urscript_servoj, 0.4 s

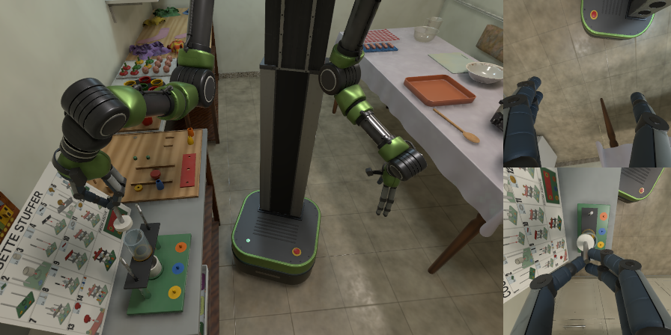R joints 1 27 92 -34 -98 -128, 628 -289 343, -3 2 -100, -43 90 3, 0, tips 0 -10 145, 12 9 147, -12 3 145. L joints 47 -18 90 -28 -100 -45, 170 390 24, 0 0 -100, -100 0 0, 126, tips 0 75 145, 12 -74 147, -12 -74 147. Torso joints 816. Base. Camera 906 117 809, -68 -20 -70, -26 96 -2
servoj([0.0164, 0.4637, 1.6022, -0.6020, -1.7052, -2.2374]) # right
rq_move(255) # right
set_thumb([0.000, -0.010, 0.145]) # right
set_index([0.012, 0.009, 0.147]) # right
set_middle([-0.012, 0.003, 0.145]) # right
servoj([0.8182, -0.3175, 1.5730, -0.4930, -1.7523, -0.7812]) # left
rq_move(0) # left
set_thumb([0.000, 0.075, 0.145]) # left
set_index([0.012, -0.074, 0.147]) # left
set_middle([-0.012, -0.074, 0.147]) # left
set_torso([0.816])
set_base([0.000, 0.000, 0.0000])

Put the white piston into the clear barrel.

servoj([-0.0041, 0.4621, 1.5589, -0.5785, -1.6526, -2.2269]) # right
set_thumb([0.000, -0.006, 0.143]) # right
set_index([0.012, 0.001, 0.144]) # right
set_middle([-0.012, 0.004, 0.144]) # right
servoj([0.8191, -0.3180, 1.5735, -0.4930, -1.7517, -0.7820]) # left
set_base([0.000, 0.000, -0.0001])
